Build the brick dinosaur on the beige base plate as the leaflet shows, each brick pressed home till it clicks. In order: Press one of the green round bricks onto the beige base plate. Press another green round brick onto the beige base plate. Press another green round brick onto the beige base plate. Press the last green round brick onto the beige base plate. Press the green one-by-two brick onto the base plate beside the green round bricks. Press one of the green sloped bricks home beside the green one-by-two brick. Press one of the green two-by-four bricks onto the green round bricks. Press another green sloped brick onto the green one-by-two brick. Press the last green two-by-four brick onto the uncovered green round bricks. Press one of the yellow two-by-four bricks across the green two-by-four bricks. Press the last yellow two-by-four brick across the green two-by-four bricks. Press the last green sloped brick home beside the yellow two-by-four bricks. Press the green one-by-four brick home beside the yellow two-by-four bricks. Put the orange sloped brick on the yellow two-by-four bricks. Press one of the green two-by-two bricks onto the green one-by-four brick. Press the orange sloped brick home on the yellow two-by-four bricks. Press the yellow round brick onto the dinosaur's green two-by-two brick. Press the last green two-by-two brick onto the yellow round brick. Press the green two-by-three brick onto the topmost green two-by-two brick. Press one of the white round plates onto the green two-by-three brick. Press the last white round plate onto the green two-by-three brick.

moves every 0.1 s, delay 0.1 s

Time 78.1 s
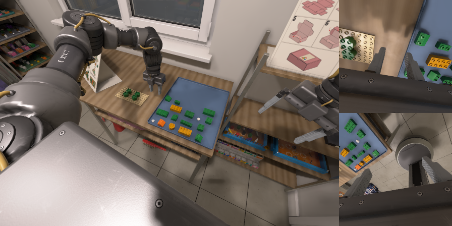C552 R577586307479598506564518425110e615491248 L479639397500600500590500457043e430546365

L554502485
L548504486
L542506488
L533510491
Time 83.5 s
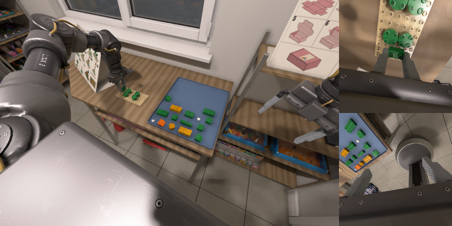C552 R577587307479598506564518425110e615491248 L423646412500600500457499410030e408547359

L501510500
L500509500
L500507500
L501505500
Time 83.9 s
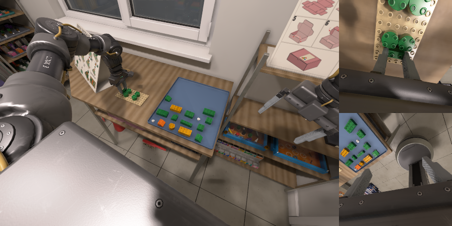C552 R577587307479598506564518425110e615491248 L423650412500600500456500410030e409550360

L501504500
L500504500
L500506500
L500508500
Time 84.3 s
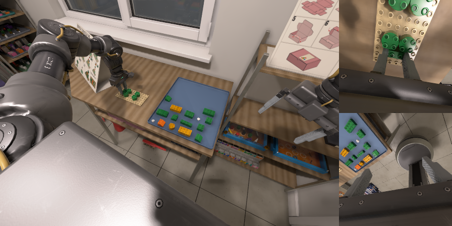C552 R577587307479598507564519425110e614491249 L423651413500600500456500410030e410551360

hold
L500506500
L500506500500500500500
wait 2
L500503500
L500501500500500500510
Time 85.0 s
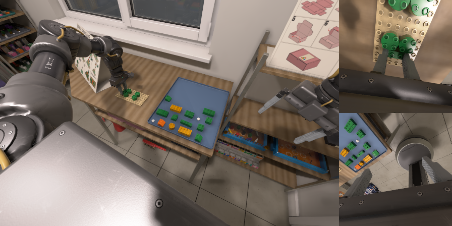C552 R577587307479598507564519425110e614491249 L423652413500600500456500410030e410551360

L500500500
hold
hold
L500497499
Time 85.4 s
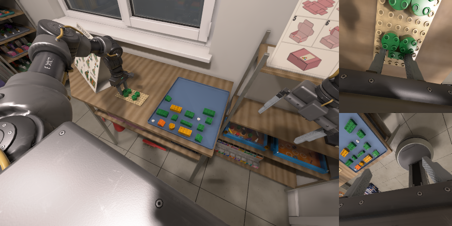C552 R577586307479598506564518425110e615491248 L423652412500600500456500410040e409551359

L500490499
L502481498
L514476492
L528475483
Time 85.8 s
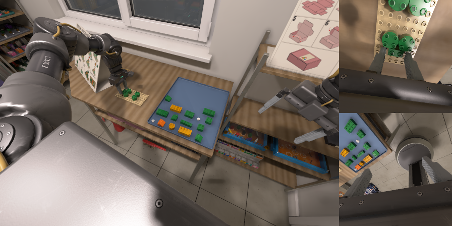C552 R577587307479598506564518425110e615491248 L423649412500600500456500410040e408549359

L542481474
L548487469
L551492467
L552494467
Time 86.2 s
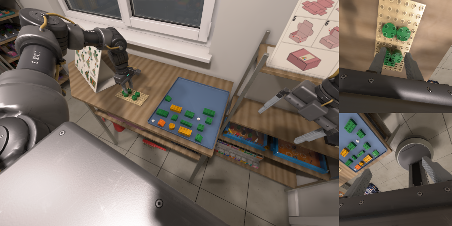C552 R577586307479598506564518425110e614491248 L437641403500600500456500410040e406543358

L552496467e520495507
L553497467e524494508
L553497467e529497509
L553499467e532498509
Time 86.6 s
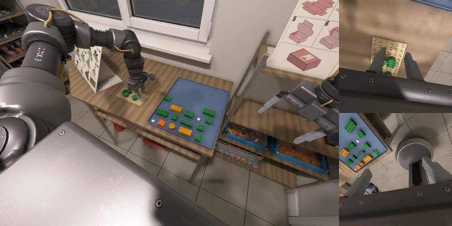C552 R577587307479598506564518425110e615491248 L458639390500600500456500410040e413541361

L552500466
L552501466
L552502467
L551503468
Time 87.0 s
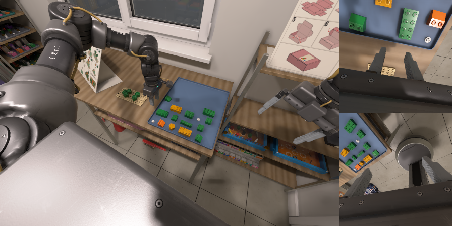C552 R577587307479598506564518425110e615491248 L478639377500600500456500410040e427541364

L547504471
L541506473
L533508479
L525511484e528506499
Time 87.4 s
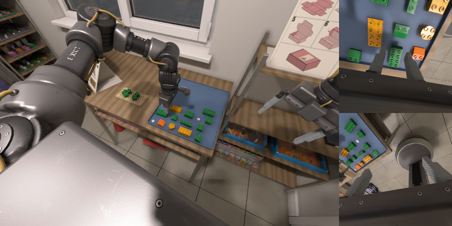C552 R577587307479598506564518425110e614491248 L497641366500600500456500410040e443543366

L514513491
L505513497
L499509500
hold
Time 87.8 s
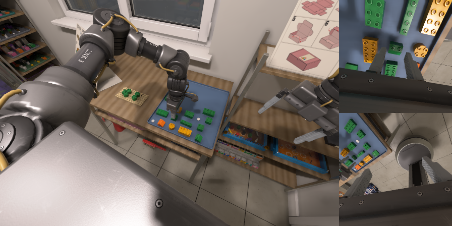C552 R577587307479598506564518425110e614491248 L504645362500600500456500410040e451546365

hold
L500500500
hold
L500504500
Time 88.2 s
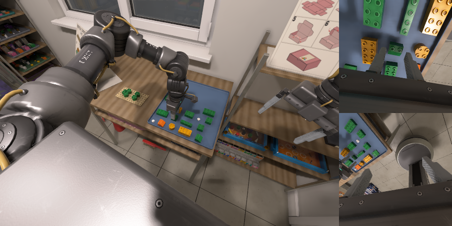C552 R577587307479598506564518425110e615491248 L504646362500600500456500410040e451547365

L500511500
L500515500
L500514500
L500510500
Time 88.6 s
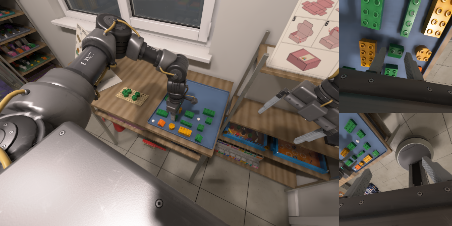C552 R577587307479598506564518425110e615491248 L504650362500600500456500410040e452549365

L501505500
L500502500
L500501499
L500501499500499500460
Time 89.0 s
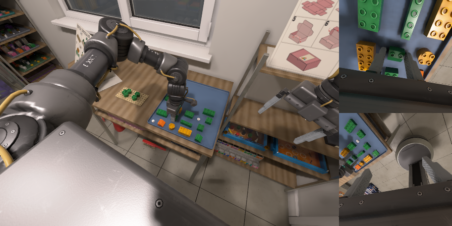C552 R577587307479598506564518425110e615491248 L504652362500600500456500410040e452551365

hold
hold
L500499500
hold
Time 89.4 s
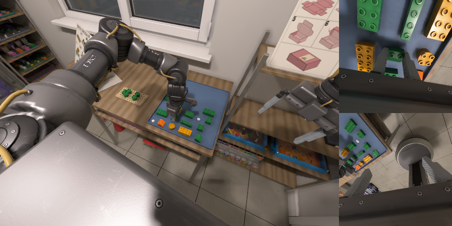C552 R577587307479598506564518425110e615491248 L504653362500600500457500410031e452551365

hold
L500498500
L500491500
L498482501
L489474506
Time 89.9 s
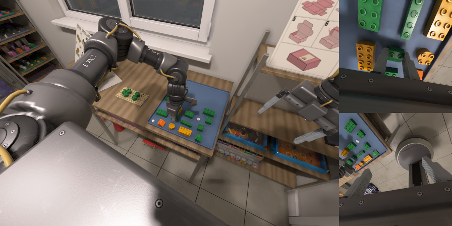C552 R577587307479598506564518425110e615491248 L504651362500600500457500410030e452551365

L478471513
L465477522
L456484527
L450490531
